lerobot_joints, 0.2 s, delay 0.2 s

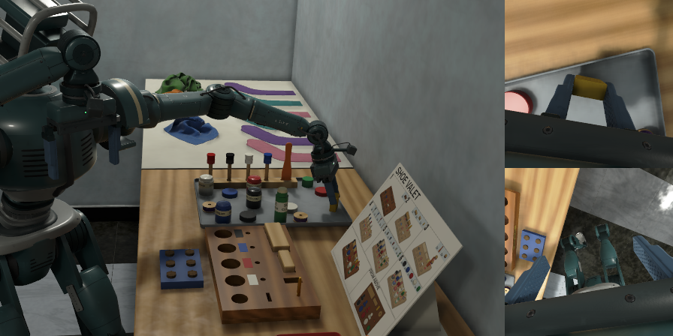R joints 123 30 -83 92 -59 111 -105, 397 -117 398, 0 0 -100, -10 -100 0, 110. L joints 53 86 -71 50 -75 55 -15, 366 761 45, 31 15 -94, 42 -91 -1, 37. Torso joints 360. Base. Camera 1328 -725 859, -61 70 -39, 74 67 5
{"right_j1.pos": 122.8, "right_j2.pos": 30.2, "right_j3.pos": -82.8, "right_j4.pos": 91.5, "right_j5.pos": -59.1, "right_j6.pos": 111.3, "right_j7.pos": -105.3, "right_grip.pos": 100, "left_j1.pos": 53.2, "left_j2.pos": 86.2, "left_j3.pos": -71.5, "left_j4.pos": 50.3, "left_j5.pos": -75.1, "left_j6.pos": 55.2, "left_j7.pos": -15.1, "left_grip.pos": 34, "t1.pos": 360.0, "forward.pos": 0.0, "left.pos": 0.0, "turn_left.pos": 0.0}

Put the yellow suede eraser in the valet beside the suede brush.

{"right_j1.pos": 122.8, "right_j2.pos": 30.2, "right_j3.pos": -82.8, "right_j4.pos": 91.5, "right_j5.pos": -59.2, "right_j6.pos": 111.3, "right_j7.pos": -105.4, "right_grip.pos": 100, "left_j1.pos": 57.3, "left_j2.pos": 90.4, "left_j3.pos": -67.4, "left_j4.pos": 60.0, "left_j5.pos": -81.2, "left_j6.pos": 61.9, "left_j7.pos": -11.4, "left_grip.pos": 0, "t1.pos": 360.0, "forward.pos": 0.0, "left.pos": 0.0, "turn_left.pos": 0.0}
